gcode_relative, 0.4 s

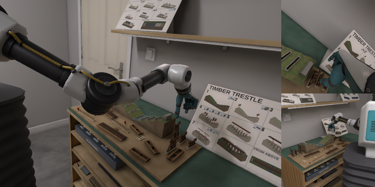R 481 -664 147, 0 -1 -100, 92 -39 1, 45, tips 15 6 124, 15 88 126, 7 44 74, -10 40 66, -22 39 59. Base. Camera -255 -702 462, 90 30 -32, 35 -93 9

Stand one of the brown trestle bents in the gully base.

G91 G1 X-15.7 Y7.4 Z-6.7 A0.3 B0.1 C2.0 S45.4
